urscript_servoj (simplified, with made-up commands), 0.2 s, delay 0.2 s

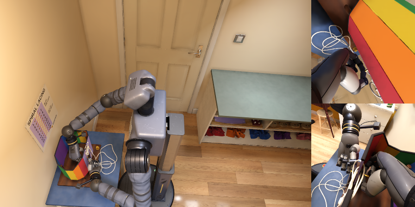R joints 46 13 -65 74 81 -76 -34, 420 40 191, -40 -10 -91, 0 99 -11, 0, tips 17 37 106, 19 55 108, 7 44 74, -9 40 66, -22 39 59. L joints -12 23 -22 100 85 -45 99, 393 31 196, 34 -90 26, -9 24 97, 0, tips 17 -37 106, 19 -52 108, 7 -44 67, -10 -41 60, -21 -40 54. Torso joints 923. Base. Camera 46 649 1600, -4 -61 -79, -100 -3 7
right: servoj([0.7971, 0.2205, -1.1383, 1.2844, 1.4203, -1.3259, -0.5986])
right: rq_move(255)
right: set_thumb([0.017, 0.037, 0.106])
right: set_index([0.019, 0.055, 0.108])
right: set_middle([0.007, 0.044, 0.074])
right: set_ring([-0.009, 0.040, 0.066])
right: set_little([-0.022, 0.039, 0.059])
left: servoj([-0.2035, 0.4010, -0.3857, 1.7474, 1.4760, -0.7813, 1.7312])
left: rq_move(255)
left: set_thumb([0.017, -0.037, 0.106])
left: set_index([0.019, -0.052, 0.108])
left: set_middle([0.007, -0.044, 0.067])
left: set_ring([-0.010, -0.041, 0.060])
left: set_little([-0.021, -0.040, 0.054])
set_torso([0.923])
set_base([0.000, 0.000, 0.0000])

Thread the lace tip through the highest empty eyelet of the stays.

right: set_thumb([0.018, 0.037, 0.105])
right: set_index([0.020, 0.050, 0.107])
right: set_middle([0.007, 0.044, 0.072])
right: set_ring([-0.009, 0.040, 0.064])
right: set_little([-0.021, 0.039, 0.059])
left: set_thumb([0.018, -0.040, 0.105])
left: set_index([0.020, -0.048, 0.106])
left: set_middle([0.006, -0.044, 0.067])
left: set_ring([-0.010, -0.042, 0.060])
left: set_little([-0.021, -0.041, 0.054])
